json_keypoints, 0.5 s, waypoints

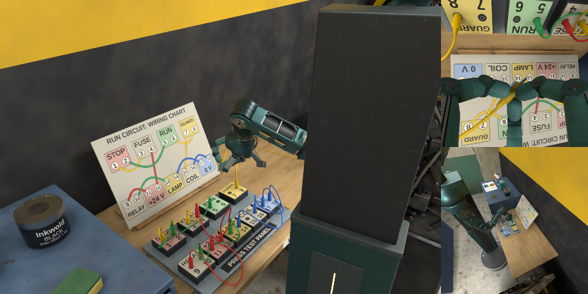R 15 428 174, -10 59 -80, -81 41 41, 9, tips 0 -15 136, 9 5 135, -12 7 136. Base. Camera -763 -89 757, 73 48 -48, 53 -85 -4
{"arm": {"points": [27.4, 356.8, 269.5, 26.9, 422.0, 167.7, 3.2, 434.0, 179.6], "thumb": [0.0, -14.6, 136.3], "index": [8.7, 5.0, 134.6], "middle": [-12.2, 7.1, 136.3]}, "base": [0.0, 0.0, 0.000]}

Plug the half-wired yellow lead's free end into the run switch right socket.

{"arm": {"points": [4.5, 356.2, 268.0, 4.1, 401.3, 156.1, -21.0, 401.6, 159.2], "thumb": [0.0, -10.8, 133.9], "index": [8.6, 6.0, 134.9], "middle": [-9.3, 5.1, 134.3]}}
